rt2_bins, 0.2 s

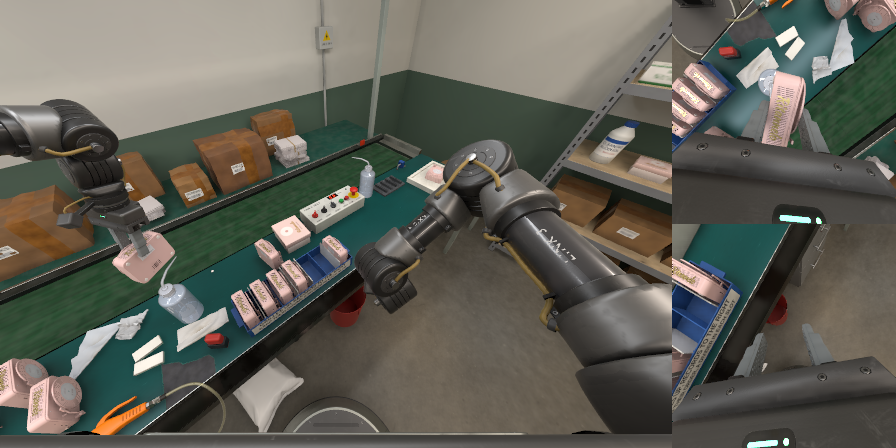R 471 -138 137, 54 -9 -84, -16 -99 0, 50. L 476 501 304, -23 7 -97, 26 96 0, 41. Base. Head 0 46. Camera 131 0 746, 70 0 -72, 0 -100 0

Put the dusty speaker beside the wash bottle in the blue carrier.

0 128 128 128 128 128 128 139 133 107 128 127 128 99 173 128 128 128 128 128
